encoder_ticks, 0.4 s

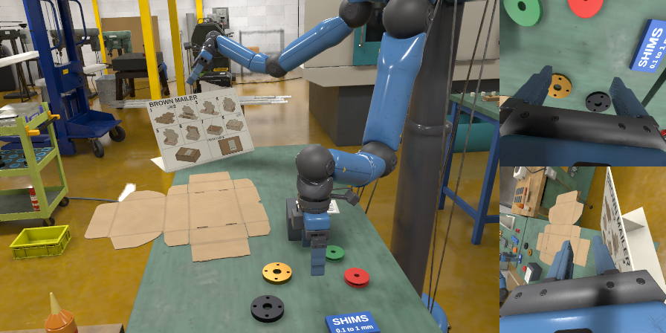R joints 33 51 63 55 -104 149, 690 -389 336, 43 66 -62, 43 -75 -50, 34. L joints 46 11 103 0 -114 -46, 365 521 91, 0 -1 -100, 0 100 -1, 94. Torso joints 762. Base. Camera 521 1249 616, -3 -92 -38, -100 5 -4
2426,2627,2764,2672,860,3740,34,2574,2169,3224,2048,750,1522,94,762,0,0,2048

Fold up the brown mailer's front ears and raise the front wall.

2419,2623,2777,2668,860,3750,34,2579,2176,3207,2050,757,1517,94,762,-1,-4,2046
